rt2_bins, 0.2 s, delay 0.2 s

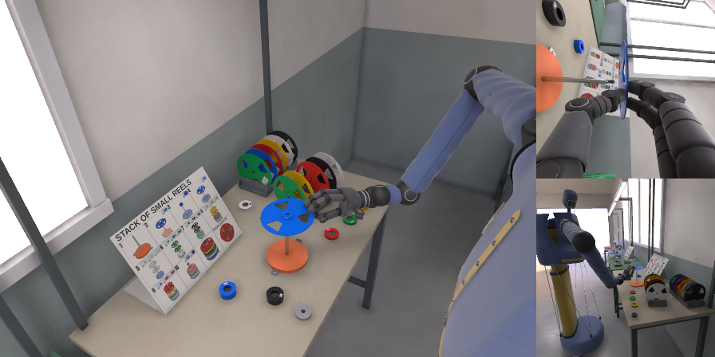R 638 -290 199, 64 76 7, -5 -5 100, 0, tips 0 -9 175, 15 9 177, -15 9 177. Base. Camera 208 611 1040, 45 -68 -58, -85 -52 -4

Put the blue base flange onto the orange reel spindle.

0 129 128 120 128 128 128 255 128 128 128 128 128 128 128 128 128 128 128 128
